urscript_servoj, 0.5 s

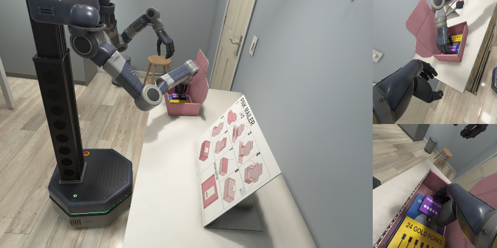R joints 15 54 -63 70 75 -74 -51, 497 35 36, 0 0 -100, -2 100 0, 47, tips 14 14 125, 21 76 126, 4 76 126, -13 76 121, -28 72 109. L joints 70 52 -52 112 75 -99 -21, 418 266 182, 0 0 -100, -71 71 0, 44, tips 15 -17 125, 21 -76 126, 4 -76 125, -13 -77 121, -27 -79 110. Torso joints 553. Base. Camera 249 -1131 660, 22 80 -56, 97 -17 15
servoj([0.2634, 0.9390, -1.0979, 1.2194, 1.3012, -1.2866, -0.8863]) # right
rq_move(131) # right
set_thumb([0.014, 0.014, 0.125]) # right
set_index([0.021, 0.076, 0.126]) # right
set_middle([0.004, 0.076, 0.126]) # right
set_ring([-0.013, 0.076, 0.121]) # right
set_little([-0.028, 0.072, 0.109]) # right
servoj([1.2134, 0.9096, -0.9075, 1.9503, 1.3099, -1.7259, -0.3727]) # left
rq_move(139) # left
set_thumb([0.015, -0.017, 0.125]) # left
set_index([0.021, -0.076, 0.126]) # left
set_middle([0.004, -0.076, 0.125]) # left
set_ring([-0.013, -0.077, 0.121]) # left
set_little([-0.027, -0.079, 0.110]) # left
set_torso([0.553])
set_base([0.000, 0.000, 0.0000])

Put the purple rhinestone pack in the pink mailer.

servoj([0.2697, 0.9317, -1.0995, 1.2218, 1.2962, -1.2836, -0.8906]) # right
rq_move(171) # right
set_thumb([0.015, 0.038, 0.121]) # right
set_index([0.020, 0.063, 0.123]) # right
set_middle([0.004, 0.068, 0.124]) # right
set_ring([-0.012, 0.074, 0.121]) # right
rq_move(138) # left
set_thumb([0.015, -0.017, 0.124]) # left
set_index([0.020, -0.076, 0.125]) # left
set_ring([-0.013, -0.076, 0.121]) # left
set_base([0.000, 0.000, 0.0002])
